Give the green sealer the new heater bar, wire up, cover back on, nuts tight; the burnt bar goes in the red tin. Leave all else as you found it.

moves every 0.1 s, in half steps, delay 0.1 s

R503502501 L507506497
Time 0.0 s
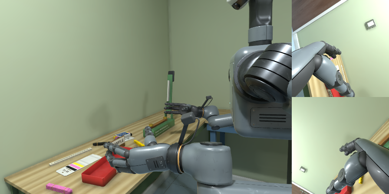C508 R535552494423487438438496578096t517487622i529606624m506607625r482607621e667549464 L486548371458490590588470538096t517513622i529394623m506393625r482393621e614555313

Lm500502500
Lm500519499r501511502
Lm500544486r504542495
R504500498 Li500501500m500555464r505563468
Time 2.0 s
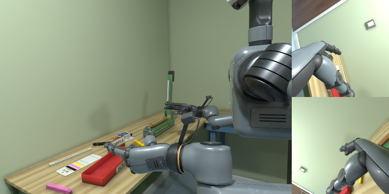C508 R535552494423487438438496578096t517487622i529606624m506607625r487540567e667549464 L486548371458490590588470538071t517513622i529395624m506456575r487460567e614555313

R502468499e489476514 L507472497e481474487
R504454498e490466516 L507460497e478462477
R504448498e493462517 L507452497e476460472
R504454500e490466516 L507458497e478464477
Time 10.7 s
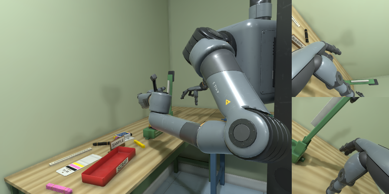C508 R578559592474594521427466560096t517487622i529606623m506607625r487540567e658529491 L505527467536484592586466461071t517513622i529395624m506456575r487460567e552537334

L465482501524488458500
L456482501528486451500
L449482500532484442500
L443484501537482434500
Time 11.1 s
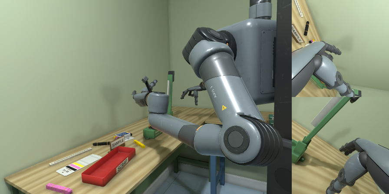C508 R578559592474594521427466560096t517487622i529606623m506607625r487540567e658529491 L496521469520460590576449461071t517513622i529395624m506456575r487460567e551542338

L436490501543482427500
L431496500549484421500e451536546
L432504501552484418500e447534547
L431514504555484412500e442530550
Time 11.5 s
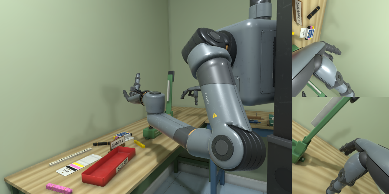C508 R578559592474594521427466560096t517487622i529606623m506607625r487540567e658529491 L481516469481434573549429449071t517513622i529395624m506456575r487460567e547548346

L435528507558486404500e444530555
L442540512562488402500e450530562
L452552521563488399500e454530566
L465558528565486398500e459528573
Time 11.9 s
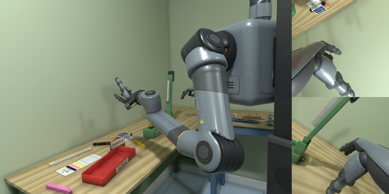C508 R578559592474594521427466560096t517487622i529606623m506607625r487540567e658529491 L464521470429441539509438422071t517513622i529395624m506456575r487460567e540554356

L478566537563486399500e462524578
L493570545563484399500e465522581
L507568552561484400500e469518583
L521566559558482399500e472514584
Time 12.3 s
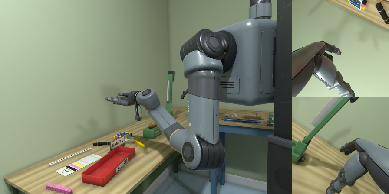C508 R578559592474594521427466560096t517487622i529606623m506607625r487540567e658529491 L457537477401495512489484402071t517513622i529395624m506456575r487460567e535559369

L535560563553480402500e472510586
L547552566548478406500e476506585
L556544566544476411500e478502584
L562536566539474415500e479498581
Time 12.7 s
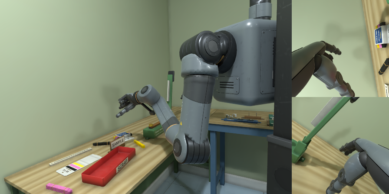C508 R578559592474594521427466560096t517487622i529606623m506607625r487540567e658529491 L464552491420559509510527404071t517513622i529395624m506456575r487460567e531561383

L568528563532472418500e480496578
L568520559526472424500e482492575
L568512554522474430500e485490571
L567506548516474437500e489488565
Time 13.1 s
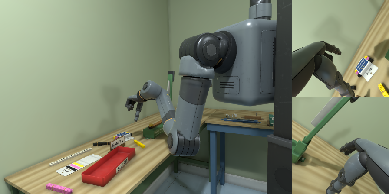C508 R578559592474594521427466560096t517487622i529606623m506607625r487540567e658529491 L479559505464592515548532418071t517513622i529395624m506456575r487460567e528561397

L561502540511474444500e489486561
L558498534508476452500e489486556
L551498529504478458500e490486549
L544496523503480463500e493486545
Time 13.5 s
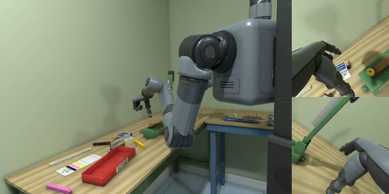C508 R578559592474594521427466560096t517487622i529606623m506607625r487540567e658529491 L494560515501598521573514433071t517513622i529395624m506456575r487460567e527559407

L537496518501484471500e494488538
L530496512500488478500e494490534
L524496509501490484500e494490529
L515498504499494489500e495490522
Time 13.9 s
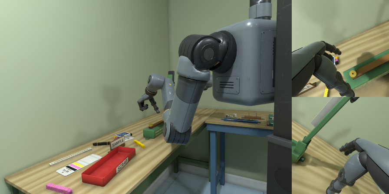C508 R578559592474594521427466560096t517487622i529606623m506607625r487540567e658529491 L502559519520595524582497443071t517513622i529395624m506456575r487460567e526557413

L508500503e495492518
Le496494515
L501500497500500500500
hold
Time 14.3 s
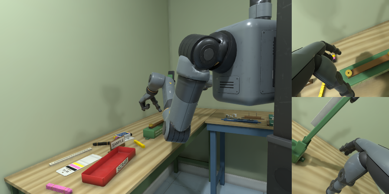C508 R578559592474594521427466560096t517487622i529606623m506607625r487540567e658529491 L504559520524594524584493446071t517513622i529395624m506456575r487460567e526556414

hold
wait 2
L502502495
hold
hold
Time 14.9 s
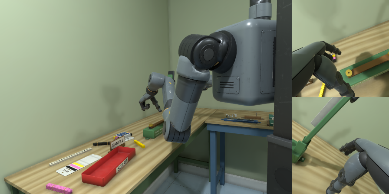C508 R578559592474594521427466560096t517487622i529606623m506607625r487540567e658529491 L504559520524594524584493446071t517513622i529395624m506456575r487460567e526556414

hold
Rt500504501i500496501m500496500 L499520503t500496501i499509501e479494503
Rt500510502i499491501m500490500 L497542508t500490502i499515502e464492495
Rt500511501i499489501m500488500 L493560512502500499500t500489501i499516501e463492493
Rt500512501i499488500m500488500 L490570516t500488500i499513500e479494499
